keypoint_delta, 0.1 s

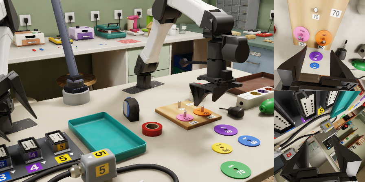R -273 312 624, 76 54 -37, 62 -43 65, 75. L 219 355 892, 3 100 -7, 85 1 52, 75. Camera 422, 0 34 94, 100 0 0

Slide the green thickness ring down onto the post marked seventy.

L498494468507498474512498484
